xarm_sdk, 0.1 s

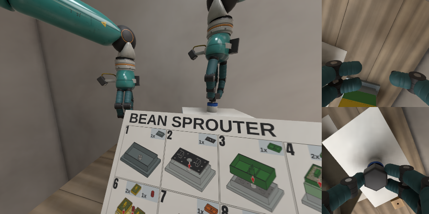R 518 -132 291, 0 0 -100, 81 -59 0, 23, tips 0 -20 145, 12 20 146, -12 20 146. L 545 131 212, 0 0 -100, 99 14 0, 33, tips 0 26 129, 12 -24 131, -12 -24 131. Base. Camera 201 5 314, 98 5 -20, 5 -100 0
right.set_servo_cartesian([518.1, -131.7, 291.3, -179.9, 0.0, 53.7])
right.set_gripper_position(155)
right.move_thumb(0.0, -20.4, 144.6)
right.move_index(11.5, 19.9, 145.9)
right.move_middle(-11.5, 19.5, 146.2)
left.set_servo_cartesian([544.9, 131.1, 211.8, -179.9, 0.0, 98.0])
left.set_gripper_position(219)
left.move_thumb(0.0, 25.6, 129.3)
left.move_index(11.5, -23.9, 130.5)
left.move_middle(-11.5, -24.1, 130.7)
base.move(0.0, 0.0, 0.0)

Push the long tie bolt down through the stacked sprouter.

right.set_servo_cartesian([518.2, -132.7, 290.7, -179.9, 0.0, 51.7])
right.set_gripper_position(56)
right.move_thumb(0.0, 2.3, 134.8)
right.move_index(11.5, 2.2, 139.1)
right.move_middle(-11.5, 1.1, 139.3)
left.set_servo_cartesian([545.0, 130.9, 212.1, -179.9, 0.0, 98.0])
left.set_gripper_position(222)
left.move_thumb(0.0, 26.0, 129.3)
left.move_index(11.5, -24.0, 130.4)
left.move_middle(-11.5, -24.2, 130.6)
